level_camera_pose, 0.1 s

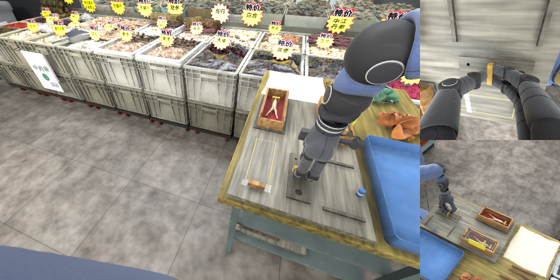R 277 458 361, 5 99 14, -36 14 -92, 9, tips 0 -17 177, 15 14 178, -15 15 178. Base. Camera 520, 0 69 72, 100 0 0
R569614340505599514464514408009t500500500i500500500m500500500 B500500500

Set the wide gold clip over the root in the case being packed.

R569614340505599514464514408000t500509497i500495498m500495498
